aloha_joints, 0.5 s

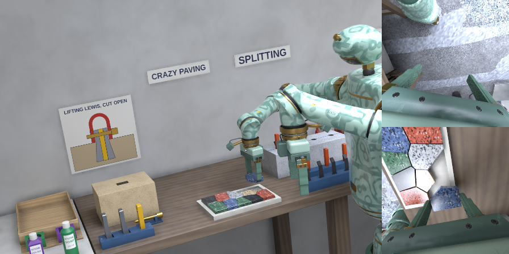R joints 87 59 -92 109 -130 97 1, 459 -296 879, 0 -1 -100, 35 -94 1, 68. L joints 130 76 -101 106 153 -136 82, 416 422 1108, 0 0 -100, 0 100 0, 110. Torso joints 300. Base. Camera 646 1672 1608, 2 -97 -25, -99 2 -14
[2.272, 1.327, -1.765, 1.844, 2.679, -2.366, 1.423, 1.00, 1.520, 1.029, -1.610, 1.896, -2.264, 1.691, 0.009, 0.62, 0.300, 0.000, 0.000, 0.000]

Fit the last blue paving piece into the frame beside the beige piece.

[2.272, 1.328, -1.765, 1.845, 2.679, -2.366, 1.423, 1.00, 1.482, 0.999, -1.608, 1.893, -2.279, 1.664, 0.078, 0.53, 0.300, 0.000, 0.000, 0.000]
